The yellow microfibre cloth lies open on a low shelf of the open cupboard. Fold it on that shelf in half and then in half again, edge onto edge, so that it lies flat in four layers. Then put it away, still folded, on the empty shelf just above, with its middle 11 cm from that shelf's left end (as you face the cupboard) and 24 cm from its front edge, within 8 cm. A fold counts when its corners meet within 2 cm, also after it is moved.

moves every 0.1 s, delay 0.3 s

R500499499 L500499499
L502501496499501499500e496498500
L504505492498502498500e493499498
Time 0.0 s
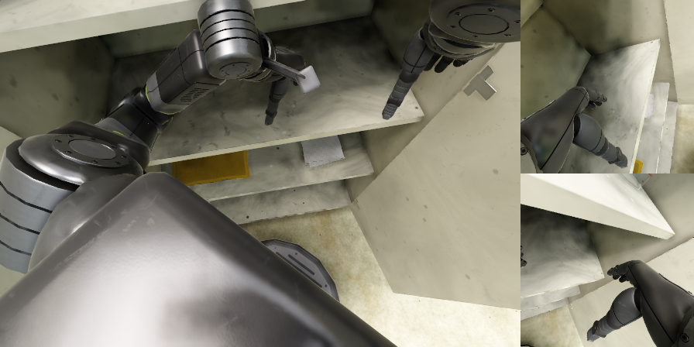C566 R551570315500600500559500580096t515488623i521606624m504606625r487607622l472604602e604528253 L508596333500600500441500419096t515512623i521394624m504394625r487393622l472396602e432595325

L509513485496505496500
L515522477493508493500
L522533467490511490500
L526540458488513488500
L527547452488512488500
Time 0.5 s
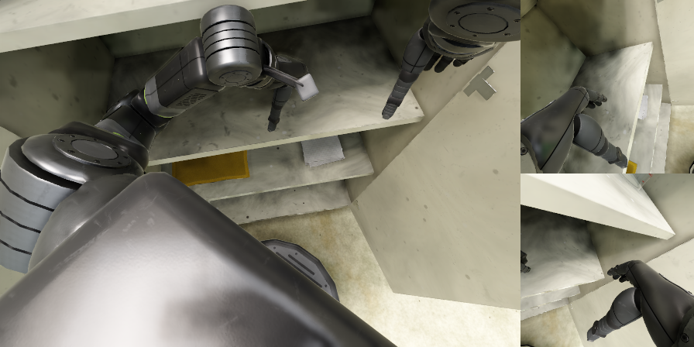C566 R551570315500600500559500580096t515488623i521606624m504606625r487607622l472604602e604528253 L511601328505600494436499423096t515512623i521394624m504394625r487393622l472396602e429597322

L526550453490508489500
L523555457494500493500
L518559463498492497500
R497502497499501501500e498497501 L507561474501483502500
R492508495498502503500e495492502 L496562486504477506500
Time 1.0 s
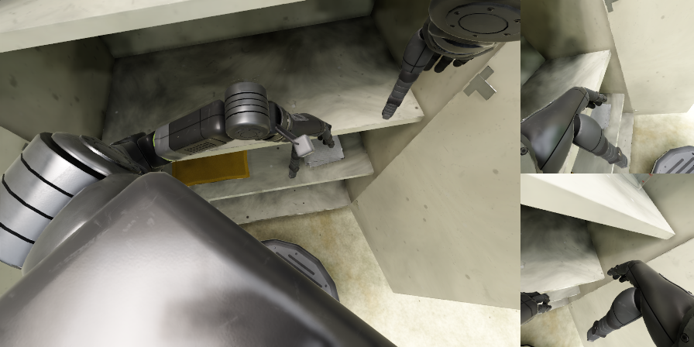C566 R552570315500600500559500580096t515488623i521606624m504606625r487607622l472604602e604528253 L524624307520595476425499434096t515512623i521394624m504394625r487393622l472396602e425611303

R482518491495505505500e491497508 L483559502505473508500
R471529486491507508500e486508516 L472556517506471508500
R461540482488510511500e482523523 L464553528506471507500
R454550479485512514500e480534525 L459553534507471507500
R453553478483515516500 L457550539507471507500
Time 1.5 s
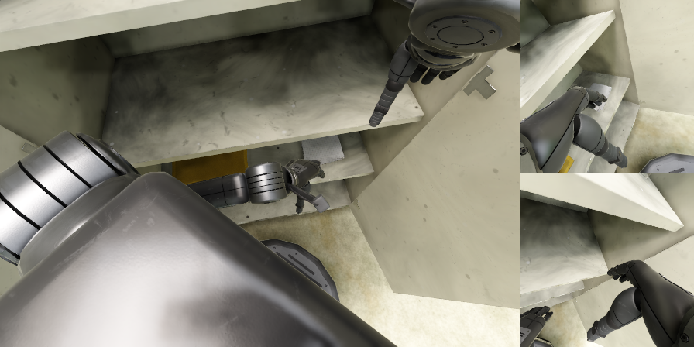C566 R545577312493600493564509577096t515488623i521606624m504606625r487607622l472604602e601528257 L521654304518598488455497411096t515512623i521394624m504394625r487393622l472396602e423620279

R458550480483516517500 L457547540507471507500
R469544484482519517500 L456544542508472508500e509506488
R481538489481521517500 L457542544509472508500e514508494
R493531494480523517500 L457540546510473508500e519509500
R501525497480524517500 L458538546510473507500e525510503
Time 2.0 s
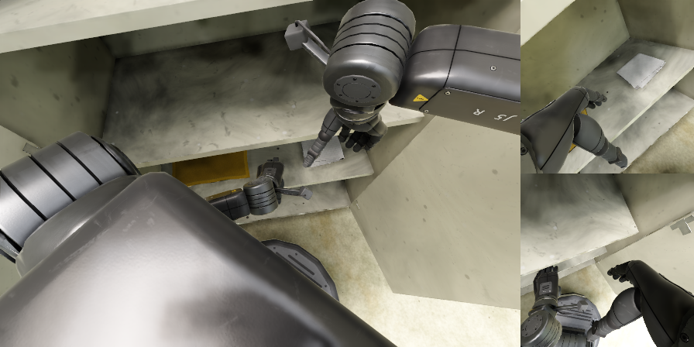C566 R523600302464589472573545551096t515488623i521606624m504606625r487607622l472604602e593547266 L500679322509599505501505400096t515512623i521394624m504394625r487393622l472396602e422621267

R506522498479526517500 L461534543509475507500e527510508
R508521499479526516500 L468528536508479506500e526508511
R509521499479526516500 L476520527506485504500
R509522498479526517500 L485513518504490503500
R508521497479526517500 L492506510502495502500
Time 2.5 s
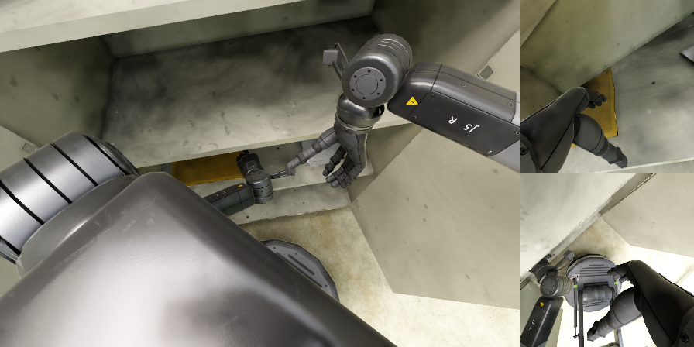C566 R521612300429563468566575500096t515488623i521606624m504606625r487607622l472604602e596564261 L479696343492598520540522411096t515512623i521394624m504394625r487393622l472396602e432625269

R507521497479527517500 L497502503501498501500
R507521497479527516500 L500499500
R506521496480526516500
R506521496479526517500
R506519497479526517500
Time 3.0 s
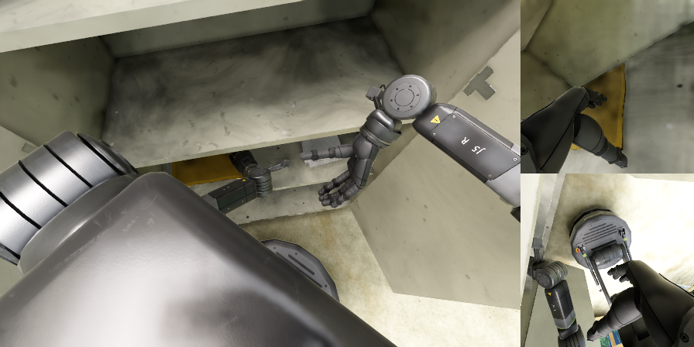C566 R524622300405531489532579448096t515488623i521606624m504606625r487607622l472604602e600581250 L475701348487597522547526416096t515512623i521394624m504394625r487393622l472396602e437626272

R507518498479526516500
R507517498480527516500
R507516499480527516500
R506515499480527516500
R506514500479527516500
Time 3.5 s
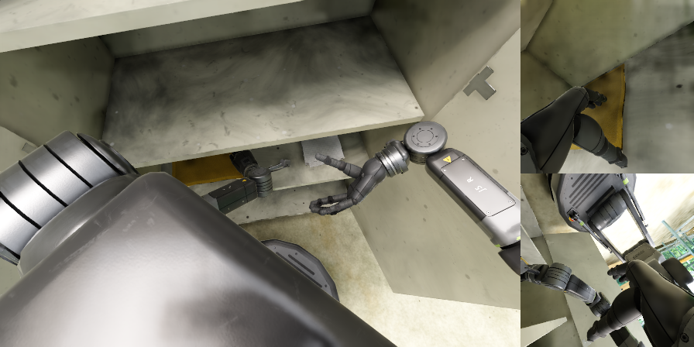C566 R527631300404506527481556420096t515488623i521606624m504606625r487607622l472604602e601595236 L475700348487597522547526416096t515512623i521394624m504394625r487393622l472396602e437626272

R505514500479527516500
R505513500479527516500
R505513500480527516500
R506514501479527516500
R506515502479527516500
